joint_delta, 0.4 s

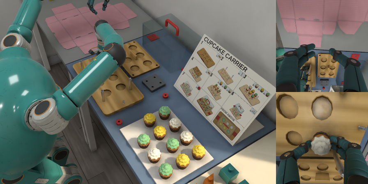R joints 136 20 -95 76 114 -75 -15, 467 130 43, -1 1 -100, -8 100 1, 45, tips 0 -35 145, 12 27 146, -12 27 147. L joints 134 79 -92 66 -72 102 16, 577 399 201, -1 0 -100, 100 0 -1, 37, tips 0 28 146, 12 -26 147, -12 -26 147. Torso joints 379. Base. Camera 27 -941 1044, 35 59 -73, 86 -52 -1

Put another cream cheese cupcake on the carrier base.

R545521522486540451481548t500477500i500528500m500528500 L499500500501500499500500t500500500i500500500m500500500
